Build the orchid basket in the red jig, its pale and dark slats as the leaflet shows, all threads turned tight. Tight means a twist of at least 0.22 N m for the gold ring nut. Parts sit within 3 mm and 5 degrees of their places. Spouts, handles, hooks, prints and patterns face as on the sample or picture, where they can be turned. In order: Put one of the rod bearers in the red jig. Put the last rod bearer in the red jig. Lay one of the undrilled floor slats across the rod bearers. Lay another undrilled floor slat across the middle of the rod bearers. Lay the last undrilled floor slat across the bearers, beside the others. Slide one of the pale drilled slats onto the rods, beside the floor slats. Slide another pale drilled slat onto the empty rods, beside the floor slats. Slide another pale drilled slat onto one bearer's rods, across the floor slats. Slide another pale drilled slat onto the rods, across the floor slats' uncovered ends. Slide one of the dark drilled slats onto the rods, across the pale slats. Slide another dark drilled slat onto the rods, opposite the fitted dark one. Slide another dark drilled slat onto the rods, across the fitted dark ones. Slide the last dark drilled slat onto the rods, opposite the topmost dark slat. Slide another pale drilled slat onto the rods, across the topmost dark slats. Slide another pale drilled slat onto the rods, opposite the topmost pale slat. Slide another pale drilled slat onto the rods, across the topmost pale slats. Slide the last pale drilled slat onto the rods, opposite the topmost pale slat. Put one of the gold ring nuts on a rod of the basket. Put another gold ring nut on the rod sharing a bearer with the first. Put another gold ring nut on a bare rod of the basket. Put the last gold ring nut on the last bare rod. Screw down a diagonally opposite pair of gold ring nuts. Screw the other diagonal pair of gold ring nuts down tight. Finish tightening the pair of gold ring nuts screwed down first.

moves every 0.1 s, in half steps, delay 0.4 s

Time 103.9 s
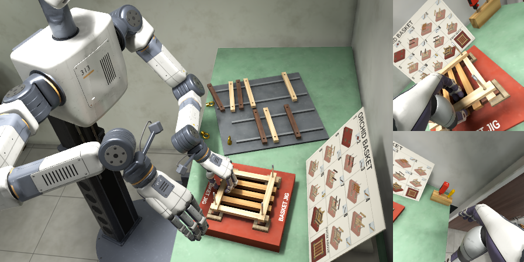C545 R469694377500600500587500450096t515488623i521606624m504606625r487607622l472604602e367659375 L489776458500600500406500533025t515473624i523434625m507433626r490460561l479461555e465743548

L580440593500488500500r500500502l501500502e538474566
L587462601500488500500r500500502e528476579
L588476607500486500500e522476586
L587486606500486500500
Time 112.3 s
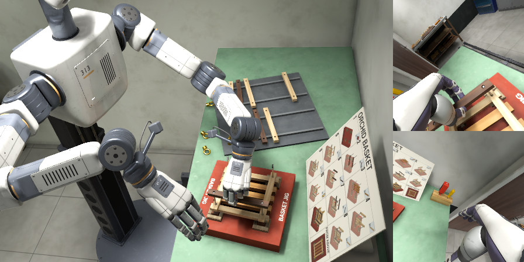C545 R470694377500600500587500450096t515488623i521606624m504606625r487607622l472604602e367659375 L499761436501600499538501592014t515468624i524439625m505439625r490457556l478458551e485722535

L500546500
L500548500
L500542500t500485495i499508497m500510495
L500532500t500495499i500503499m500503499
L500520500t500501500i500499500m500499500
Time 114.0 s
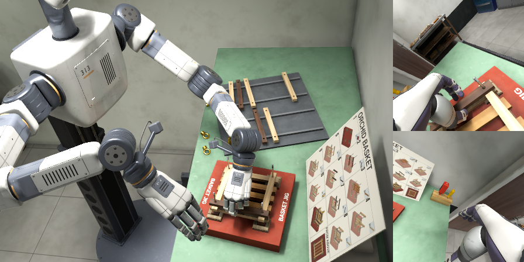C545 R470694377500600500587500450096t515488623i521606624m504606625r487607622l472604602e367659375 L499772436501600499538501592025t515473625i524433625m506433625r490459562l478460556e482725534

L489466644502518501500r500501501
L488478648501520503500
L487488650501522503500
L487492650502524501500
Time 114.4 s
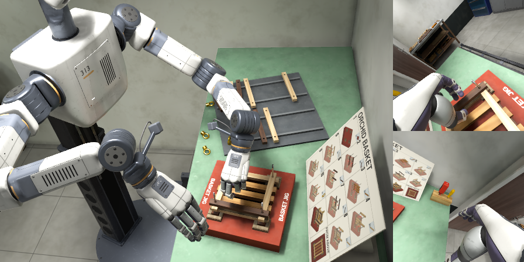C545 R469694376500600500587500450096t515488623i521606624m504606625r487607622l472604602e367659375 L498760447502600499544501590026t515473625i524433625m506433625r490459565l479461558e486723545

L487496650502524501500
L487500650502526501500
L487502650501526503500
L488504652501526503500
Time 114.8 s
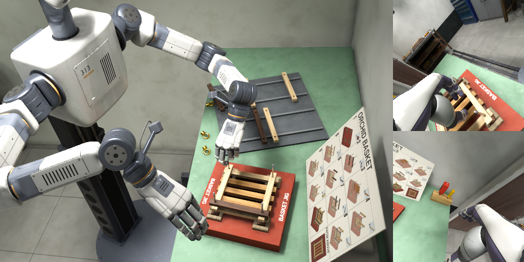C545 R470694377500600500587500450096t515488623i521606624m504606625r487607622l472604602e367659375 L496755475501600498555501584026t515474625i524432625m506432625r490460566l479461560e487722570

L489506651502524501500
L489510651502526501500
L488512648502526501500
L489514651502526501500
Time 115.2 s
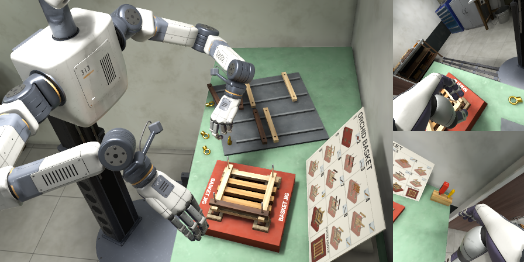C545 R470694377500600500587500450096t515488623i521606624m504606625r487607622l472604602e367659375 L494754504501600498568500574026t515474625i524432625m506432625r490460566l479461560e482716595

L488516648502524501500
L488522648502524501500
L489526646502524501500
L489534644502522501500
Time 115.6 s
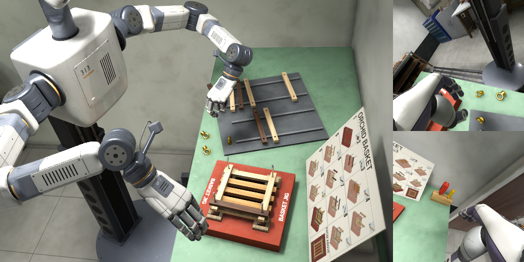C545 R469694377500600500587500450096t515488623i521606624m504606625r487607622l472604602e367659375 L491755533501600499579500561026t515474625i524432625m506432625r490460566l479461560e473702616

L491544640502522501500
L490556633502520501500
L491570624500518500500
L491580599500516500500
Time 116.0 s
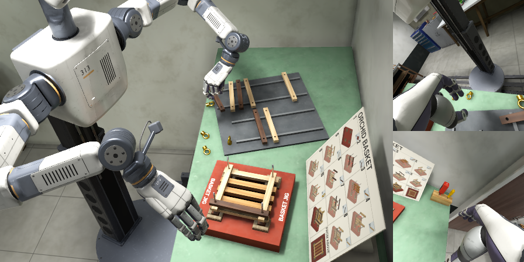C545 R469694377500600500587500450096t515488623i521606624m504606625r487607622l472604602e367659375 L489759562500600499588500548026t515474625i524432625m506432625r490460566l479461560e467678628

L493582568500512500500
L497570537501510498500
L499552518
L500532504503504499500
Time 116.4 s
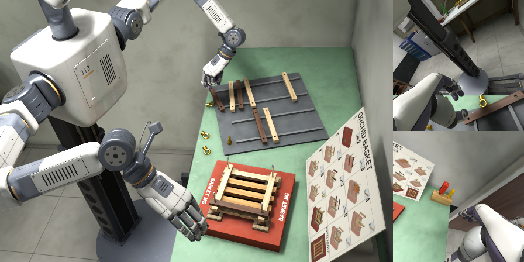C545 R469694377500600500587500450096t515488623i521606624m504606625r487607622l472604602e367659375 L487768585500600500593500537026t515474625i524432625m506432625r490460566l479461560e465667629

hold
hold
hold
hold
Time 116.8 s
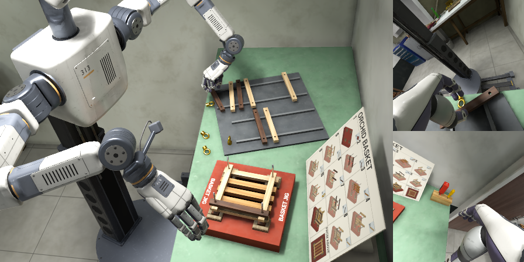C545 R470694377500600500587500450096t515488623i521606624m504606625r487607622l472604602e367659375 L486783598500600499596500529026t515474625i524432625m506432625r490460566l479461560e465675629

hold
L500508500
L500518500498500499500
L500528500
L502530501t500494500i500504500m500505500
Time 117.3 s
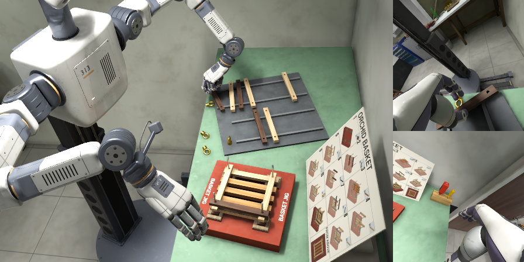C545 R469694377500600500587500450096t515488623i521606624m504606625r487607622l472604602e367659375 L486785598500600500596500529026t515474625i524432625m506432625r490460566l479461560e465678629

L501528498
L501520498t500494500i500504500m500505500
L500512500t500495500i500504500m500505500
Lt500500499i500504501m500501500
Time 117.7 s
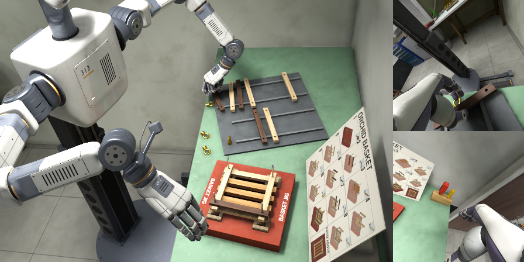C545 R469694377500600500587500450096t515488623i521606624m504606625r487607622l472604602e367659375 L486788598500600500596500529026t515474625i524432625m506432625r490460566l479461560e465680629

Lt500496499i499501500m500502499
Lt501487496i499504498m500506497r500499498l500500498
Lt502479493i498507497m499509496r500500497
Lt502477492i499509497m499510496r500500497l501500497
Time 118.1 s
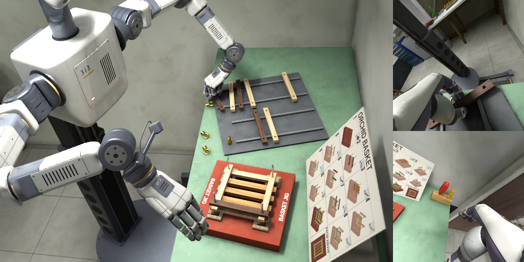C545 R469694377500600500587500450096t515488623i521606624m504606625r487607622l472604602e367659375 L486792598500600500596500529016t515469625i524437625m506437626r490460566l479461560e464685628

L498498499m499511495r500500497
L498484499t502479493i499510497r500500497l501499497
L501466498499498502500r500500497
L504440493500494500500r500500497l500500498
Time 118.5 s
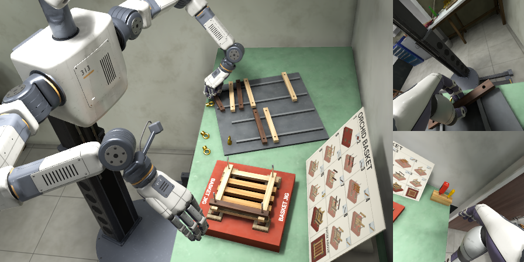C545 R470694377500600500587500450096t515488623i521606624m504606625r487607622l472604602e367659375 L486792598500600500596500529015t515467624i524437625m506438625r490460564l479461558e464685628

L504420481500490500500r500499497l500500498
L509402457500484500500
L515396430499480502500r500499498l500499498
L521406404499476502500
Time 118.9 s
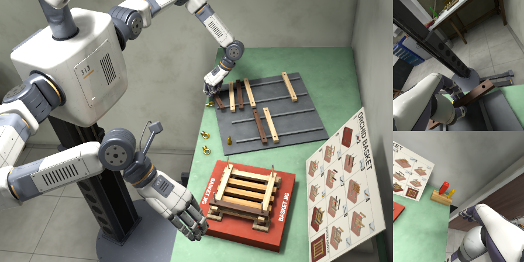C545 R470694377500600500587500450096t515488623i521606624m504606625r487607622l472604602e367659375 L486788598500600499596500529014t515466624i524437625m506438625r490460560l479460555e465682628

L524422387499474502500
L526440374499472502500r499499499l500499499
L527454370499472502500
L528466368500470500500
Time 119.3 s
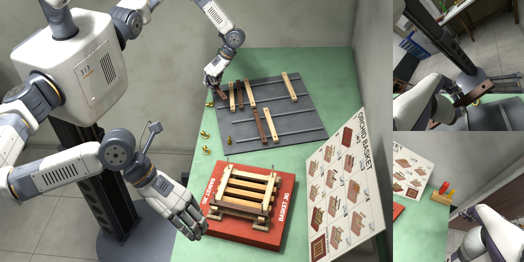C545 R469694377500600500587500450096t515488623i521606624m504606625r487607622l472604602e367659375 L488772590500600500592500538014t515466624i524437625m506438625r490459558l479460553e466668629

L528474364498468499500r500499499e523610467
L529480362498468499500e529610454
L528484359500468500500e539604437
L529488362500468500500
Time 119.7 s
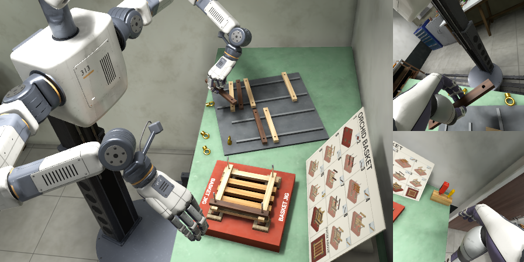C545 R469694377500600500587500450096t515488623i521606624m504606625r487607622l472604602e367659375 L493759564499600499583501556014t515466624i524437625m506438625r490458556l478459551e466675628

L528492359499468502500
L529496362497468501500
L527498361498470499500
L529500362498470499500
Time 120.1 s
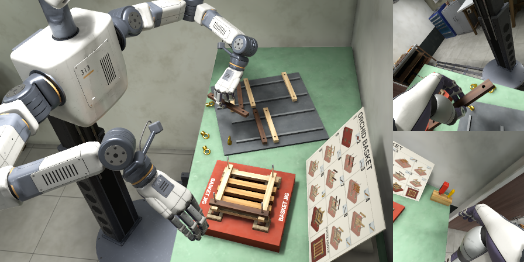C545 R469694377500600500587500450096t515488623i521606624m504606625r487607622l472604602e367659375 L499755537500600499569501572014t515466624i524437625m506438625r490457556l478458551e472696620

L527500361500472500500
L527502365500474500500
L526502372498478499500
L524506391498482499500
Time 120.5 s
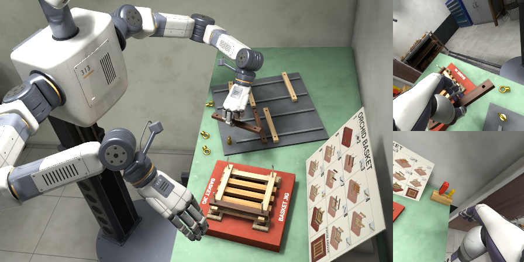C545 R470694377500600500587500450096t515488623i521606624m504606625r487607622l472604602e367659375 L504754510499600499553501585014t515466624i524437625m506438625r490457556l478458551e480711602

L519510412498486499500
L512516443
L507518467499494497500
L504512486
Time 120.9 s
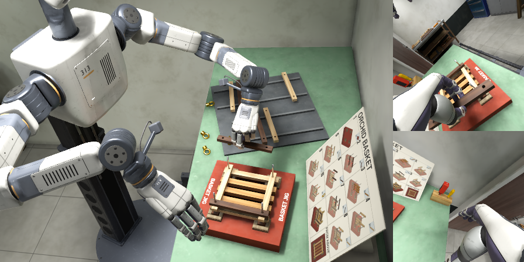C545 R470694377500600500587500450096t515488623i521606624m504606625r487607622l472604602e367659375 L510754484499600498539502592014t515466624i524437625m506438625r490457556l478458551e487719580

hold
L500502500500500500500
hold
L500500500
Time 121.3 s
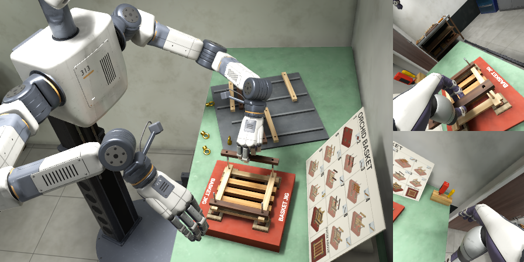C545 R470694377500600500587500450096t515488623i521606624m504606625r487607622l472604602e367659375 L512756473500600498534502594014t515466624i524437625m506438625r490457556l478458551e489721568

hold
L501500503500502500500
L501502503500504500500
L501506503
L500510500
